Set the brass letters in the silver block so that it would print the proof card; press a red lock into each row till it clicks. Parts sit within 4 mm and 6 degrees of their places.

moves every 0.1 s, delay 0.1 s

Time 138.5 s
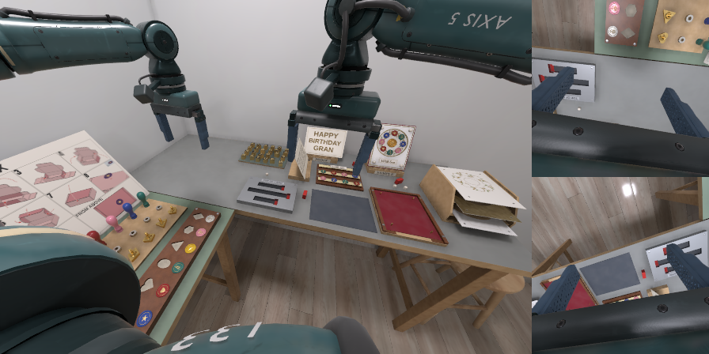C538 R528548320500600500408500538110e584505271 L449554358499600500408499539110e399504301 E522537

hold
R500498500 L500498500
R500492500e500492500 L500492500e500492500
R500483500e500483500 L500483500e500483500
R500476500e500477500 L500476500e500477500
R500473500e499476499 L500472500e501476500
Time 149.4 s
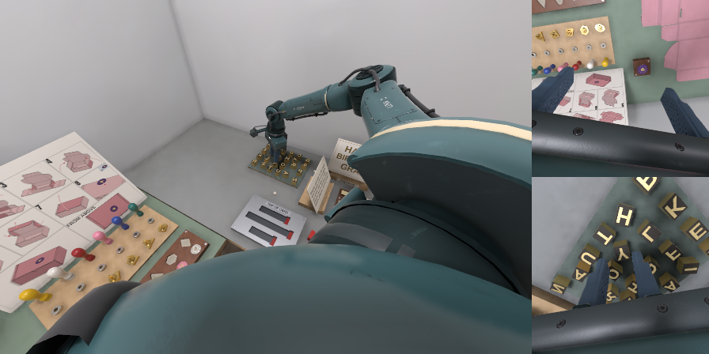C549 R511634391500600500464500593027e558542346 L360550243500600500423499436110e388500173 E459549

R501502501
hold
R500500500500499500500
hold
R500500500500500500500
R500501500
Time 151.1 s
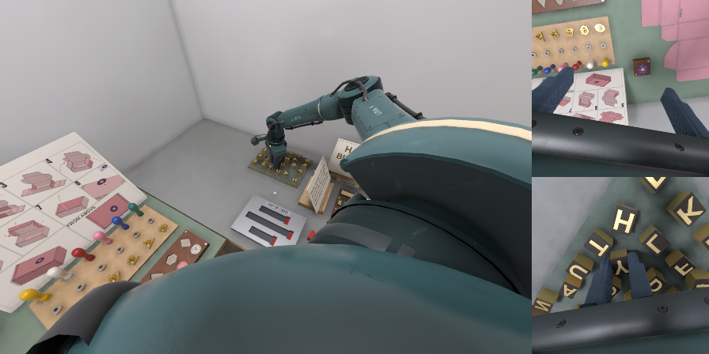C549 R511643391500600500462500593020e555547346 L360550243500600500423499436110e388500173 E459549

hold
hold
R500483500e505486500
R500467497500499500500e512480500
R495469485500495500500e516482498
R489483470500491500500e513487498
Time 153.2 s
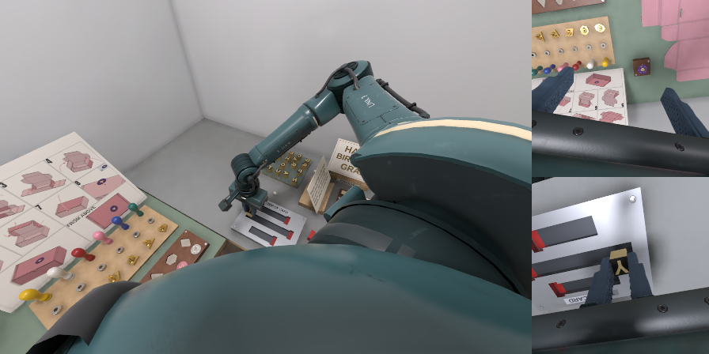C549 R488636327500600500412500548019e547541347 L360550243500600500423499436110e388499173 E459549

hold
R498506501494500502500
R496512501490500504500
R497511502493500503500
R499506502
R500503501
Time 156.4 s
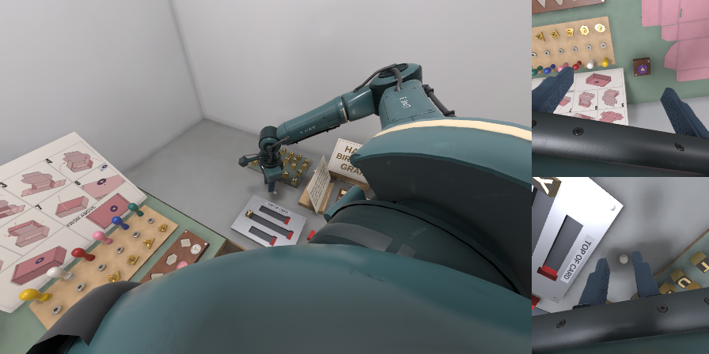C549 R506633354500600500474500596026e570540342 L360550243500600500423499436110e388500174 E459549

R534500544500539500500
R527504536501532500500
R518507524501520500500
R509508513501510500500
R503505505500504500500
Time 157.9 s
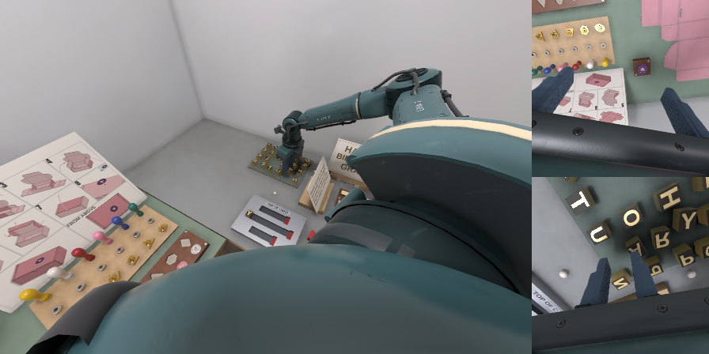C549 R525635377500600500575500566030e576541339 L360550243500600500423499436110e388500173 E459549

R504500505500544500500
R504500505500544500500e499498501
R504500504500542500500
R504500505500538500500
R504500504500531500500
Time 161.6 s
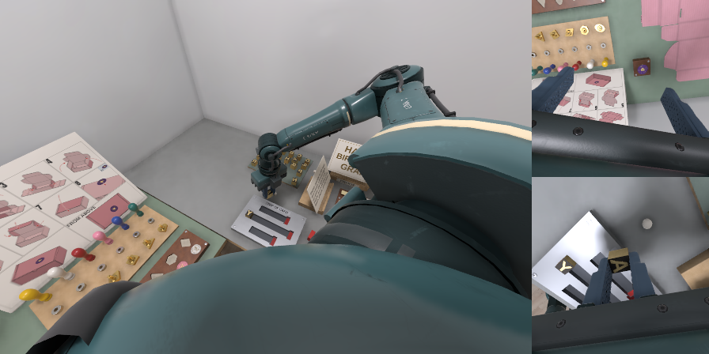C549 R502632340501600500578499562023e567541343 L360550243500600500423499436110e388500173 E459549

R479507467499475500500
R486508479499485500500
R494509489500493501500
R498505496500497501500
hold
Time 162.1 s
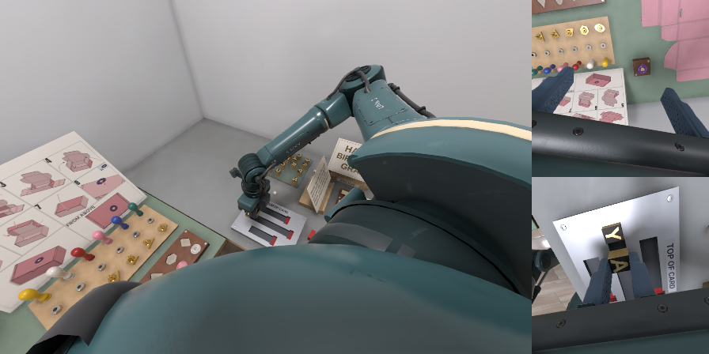C549 R493635325500600500549500587023e554542347 L360549243500600500423499436110e388499174 E459549

R500500500
hold
R500501501499500500500
R498507501495500502500
R496512502491500504500
R497511502493500503500
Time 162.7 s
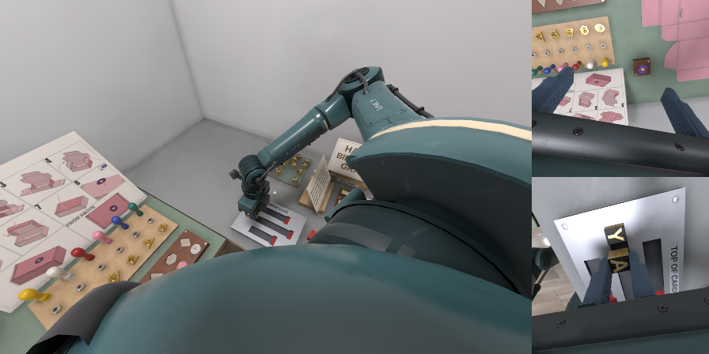C549 R492637325499600497548503588023e554543346 L360549243500600500423499436110e388499174 E459549

R499506502
R500502502
R501501502501500500500
R501502501503500498500
R500504500506500497500
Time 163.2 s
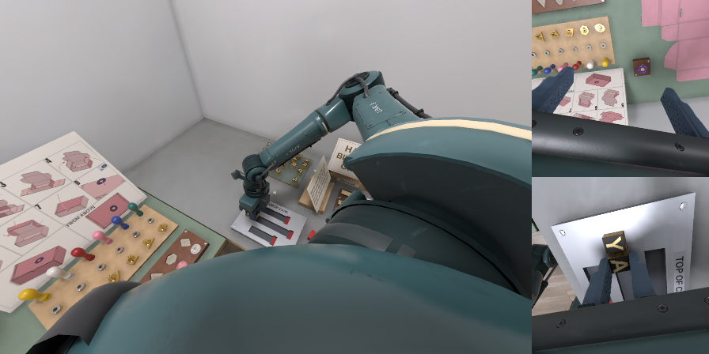C549 R492640325496600491548510587023e555545346 L360549243500600500423499436110e388499174 E459549

R500506500507500497500
R499506500505500497500
R499504500
R498501500
R499500500
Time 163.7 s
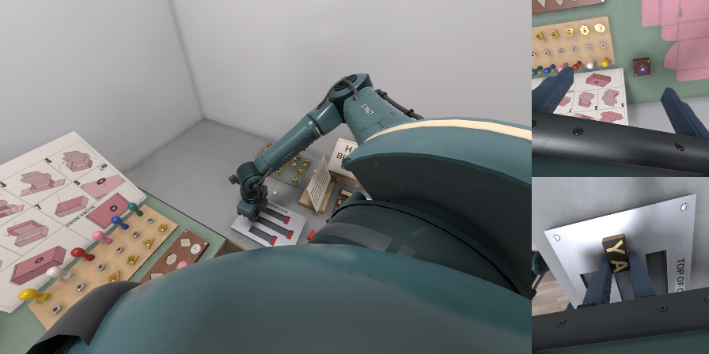C549 R491643325501600500548500588023e550546347 L360549243500600500423499436110e388499174 E459549

hold
hold
R500500500500500500510
R500500500500500500507
hold
hold
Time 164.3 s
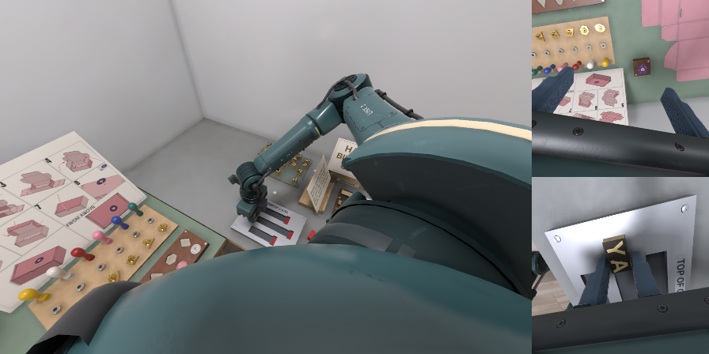C549 R491643325501600500548500588030e549546347 L360549243500600500423499436110e388499174 E459549

R500494500
R500483500
R502478508500505500500e511486500
R507482523500514500500e519488498
R513489538500522500500e524491496
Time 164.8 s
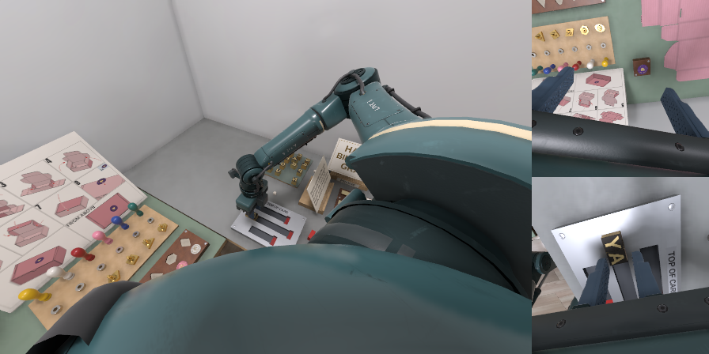C549 R492636328501600499552500585030e552544347 L360549243500600500423499436110e388499174 E459549

R516494549500528500500e524494495
R517496554500532500500e521495495
R518496557500534500500
R519497558501535500500
R519497559501535500500
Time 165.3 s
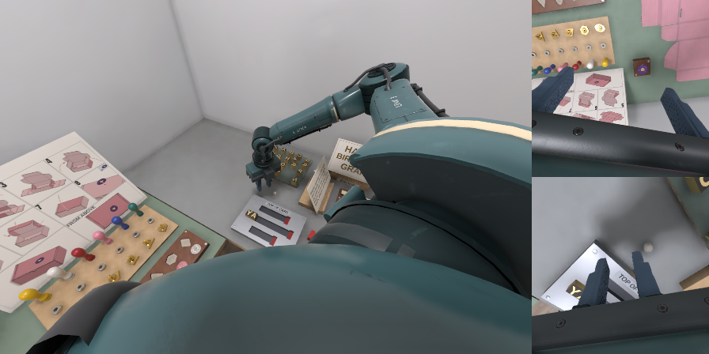C549 R501633355500600499589500545030e563540344 L360550243500600500423499436110e388499174 E459549

R519498558500534500500
R518497557500534500500
R518497557501534500500
R518498556501533500500
R517500552501530500500
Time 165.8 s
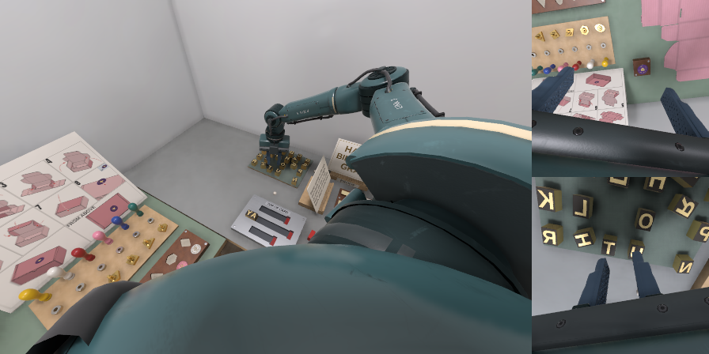C549 R511632385500600499599500484030e564542344 L360550243500600500423499436110e388499174 E459549

R514503545501526500500e478508505
R510506533501519500500e479507504
R506508519501511500500
R503507508501505500500
R501504503
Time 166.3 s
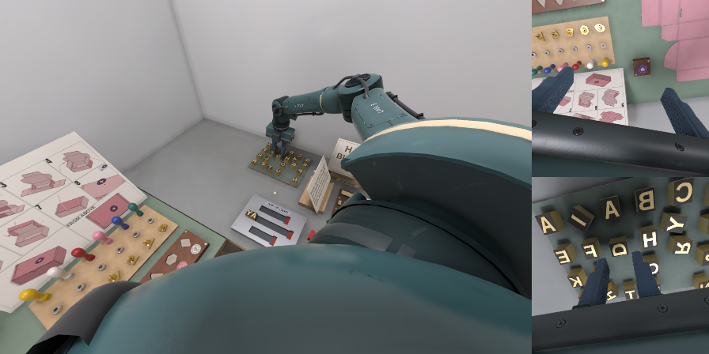C549 R517635402500600500587500450030e554546346 L360550243500600500423499436110e388499173 E459549

hold
R500500500
hold
R500504500
R500512501
R500518501
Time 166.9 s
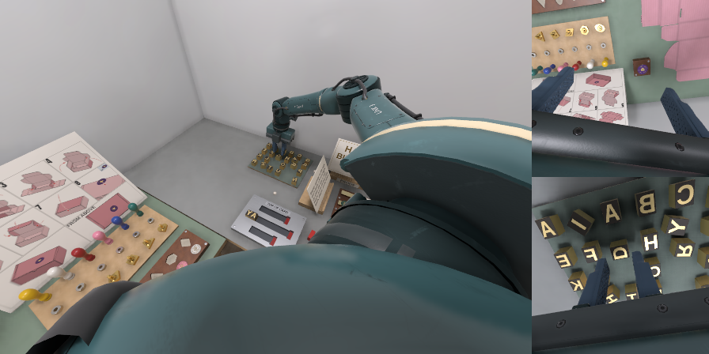C549 R517636403500600500586500449030e553547346 L360550243500600500423499436110e388499174 E459549

R500519501
R500514500
hold
hold
hold
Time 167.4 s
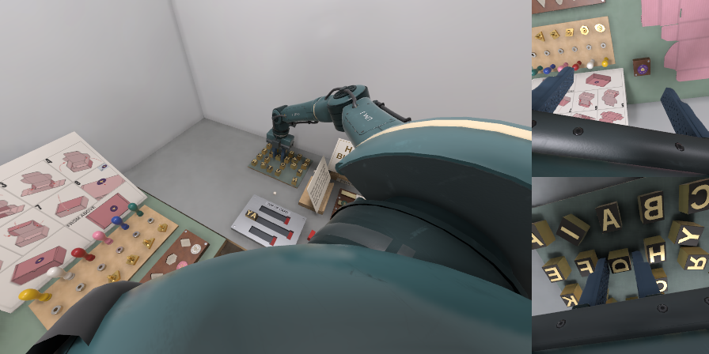C549 R517643403500600500586500449030e550552346 L360550243500600500423499436110e388499174 E459549

R500500500500500499470
hold
hold
hold
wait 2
R500483500
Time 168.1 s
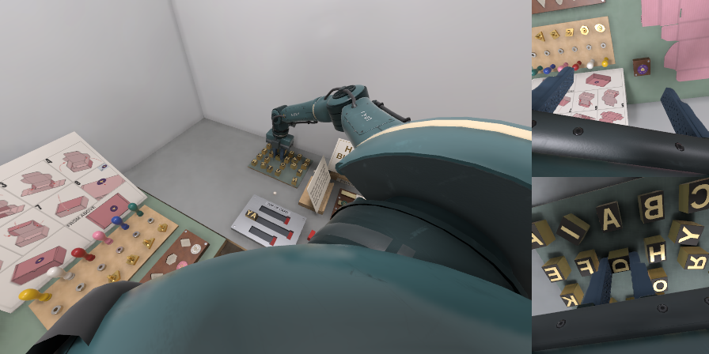C549 R517643403500600500586500450023e549552346 L360550243500600500423499436110e388499174 E459549

R500467498500499500500
R497469485500492501500
R493483468499482500500
R489494454499474500500
R487497445500469500500
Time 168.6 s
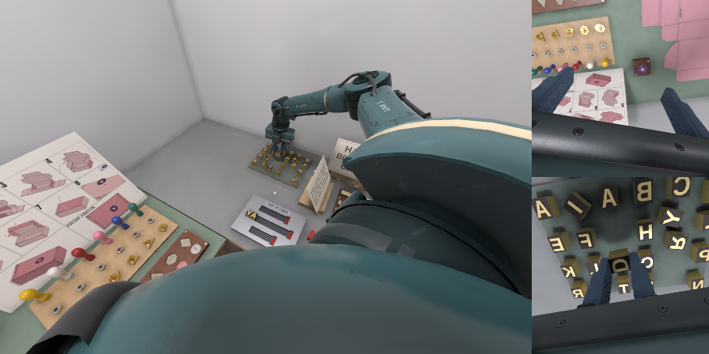C549 R515633397500600500592500461023e559544345 L360550243500600500423499436110e388499174 E459549

R486499441500467500500
R485500440499466500500
R486501439499466499500e509495497
R486501439500466500500e503495499
R485500439500466500500
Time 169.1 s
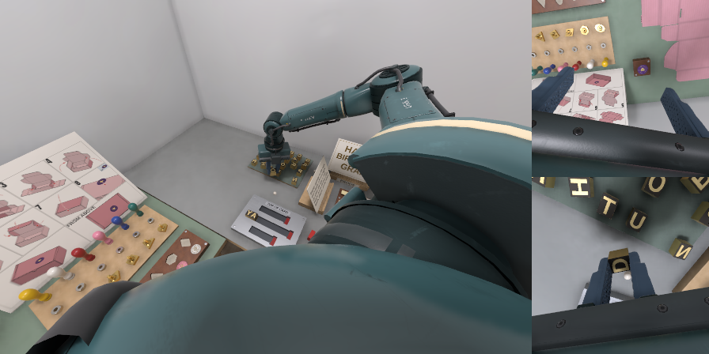C549 R508632366500600500598499519023e569540342 L360550243500600500423499436110e388499173 E459549

R486500439499466500500
R486501440499466500500
R486502442499467500500
R488504449499472500500
R491507459500477500500e477504506
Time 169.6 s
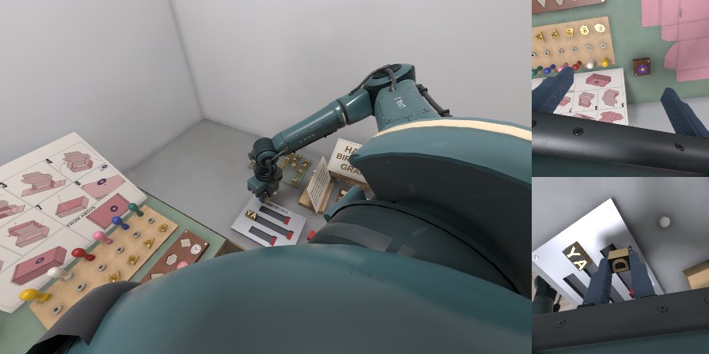C549 R500633335500600500568500573023e565541344 L360550243500600500423499436110e388500174 E459549

R494509474500485500500
R496509486500492500500
hold
R500502499
hold
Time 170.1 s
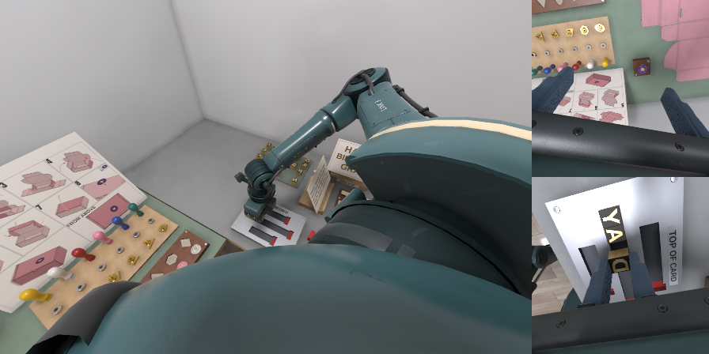C549 R497636322500600500548500588023e557543346 L360550243500600500423499436110e388500173 E459549

hold
R498506501494499502500
R497512502490499504500
R497511502492499503500
R499506501
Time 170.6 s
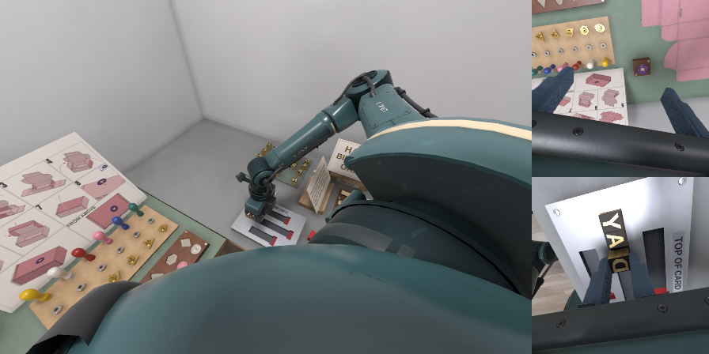C549 R496640322497600491547509588023e558544345 L360550243500600500423499436110e388500173 E459549

R500502501500500500500
R501501502
R501503501504500498500
R500504500506500497500
R499505500507500496500
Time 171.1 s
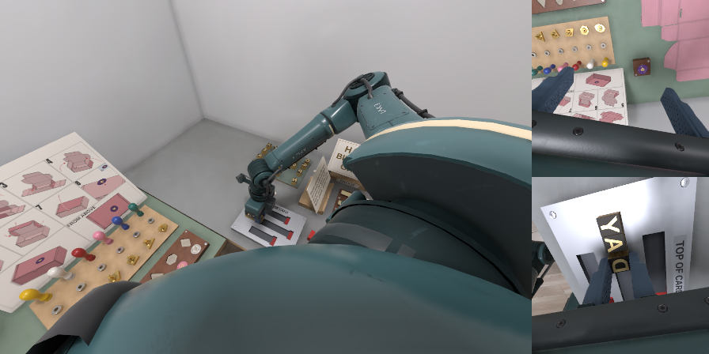C549 R496641323498600494547506588023e557545346 L360550243500600500423499436110e388500174 E459549

R499505500505500497500
R499504500
R498501501
hold
hold
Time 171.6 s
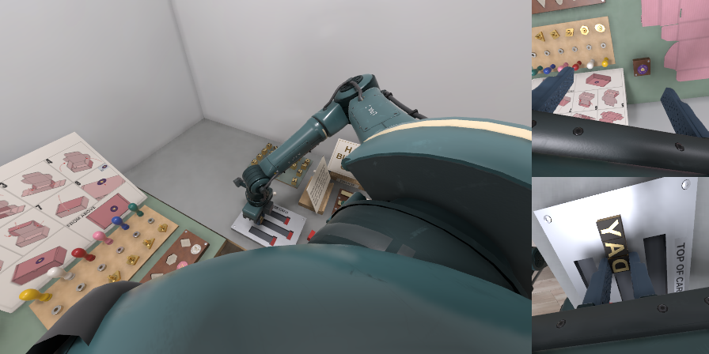C549 R495643323501600499547500588023e553547346 L360550243500600500423499436110e388500174 E459549

hold
R500501500500500500510
R500501500500500500507
hold
hold
R500498500
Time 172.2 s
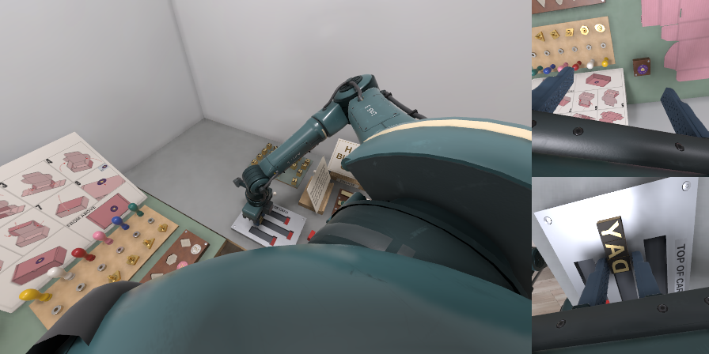C549 R495643323501600499547500588030e553547346 L360550243500600500423499436110e388500173 E459549

R500488500
R501478502
R506479515
R512486530500501500500e523487496
R518492543e527487494
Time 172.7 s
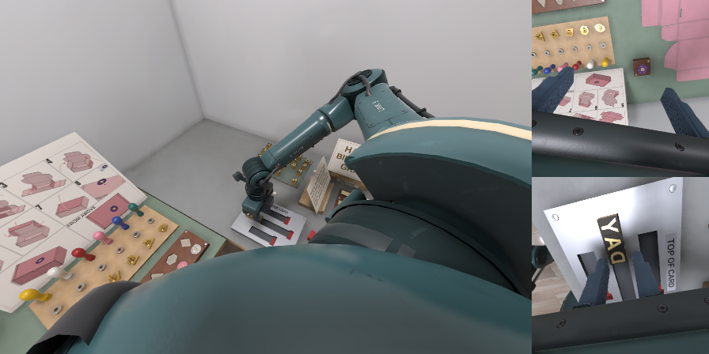C549 R496637326501600499547500588030e557543346 L360550243500600500423499436110e388500174 E459549

R521495550500501500500e528492492
R522496555e525494492
R523497557501501500500e520495493
R523497558501501500500e513497495
R523497557500501500500e507499497
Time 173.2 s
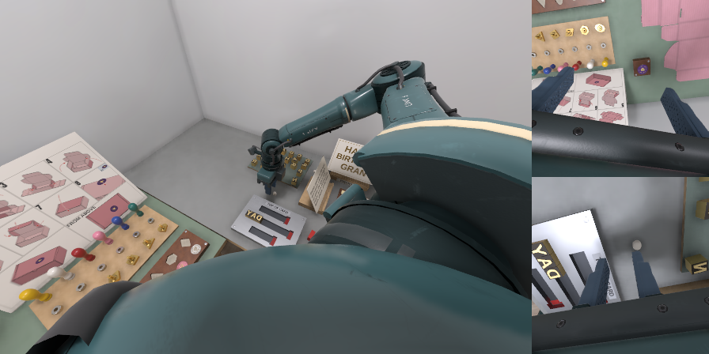C549 R507633352501600500549500587030e570539342 L360550243500600500423499436110e388500174 E459549

R523497557500501500500e502500499
R523497556e499501500
R523498556501501500500e493503503
R522499553e489504504
R519501547e484505506
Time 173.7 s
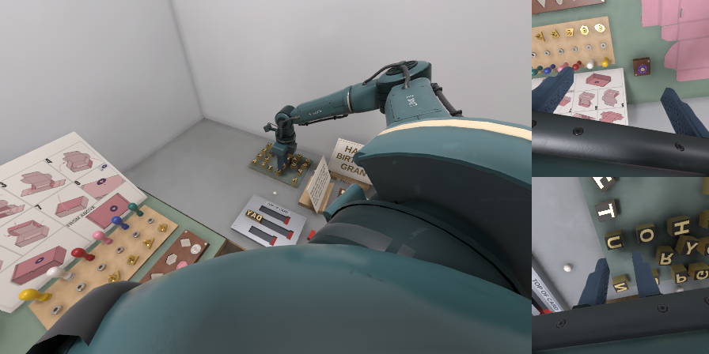C549 R520632381500600499551500586030e570539342 L360550243500600500423499436110e388499174 E459549

R515505538e482507506
R510508525501500500500e487510504
R505508513e492507502
R503505505
R500502502
